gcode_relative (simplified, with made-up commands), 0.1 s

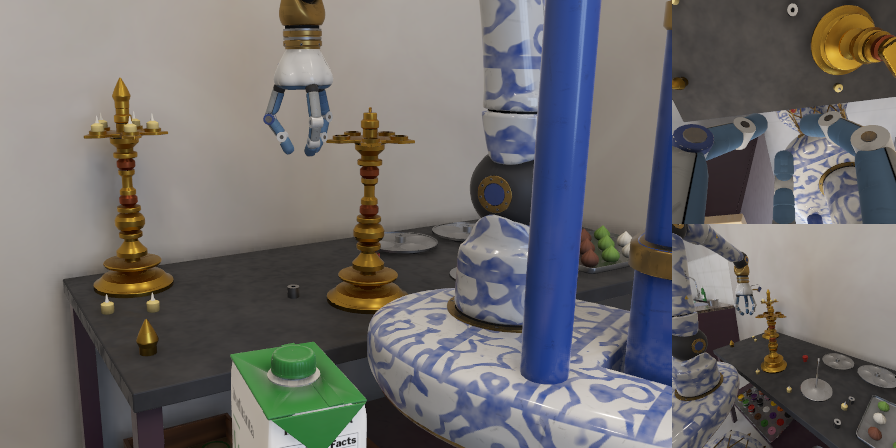R 410 18 297, -1 -1 -100, -85 -53 1, 32, tips 0 -25 146, 21 12 146, -21 12 146. Base. Camera -339 850 443, 62 -75 -24, -77 -64 0

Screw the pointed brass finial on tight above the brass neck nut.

G91 G1 X8.4 Y21.5 Z-19.2 A0.0 B0.1 C7.6 S37.7
